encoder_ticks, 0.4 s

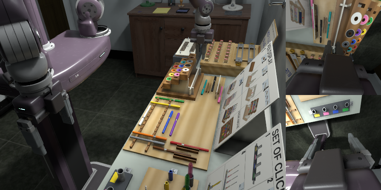R joints 39 -3 24 130 0 30 -39, 250 -342 1095, 0 0 -100, 0 -100 0, 94. L joints 26 45 20 78 -1 37 -116, 473 393 974, 0 1 -100, -100 1 0, 16. Torso joints 819. Base. Camera 612 -634 1459, -33 76 -56, 93 35 -8
2490,2011,2323,3522,2048,2384,1606,94,2345,2558,2273,2938,2040,2472,725,16,819,0,0,2048

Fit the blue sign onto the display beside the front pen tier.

2491,2010,2323,3523,2048,2384,1605,94,2296,2818,2177,2668,2049,2576,767,16,819,0,0,2048
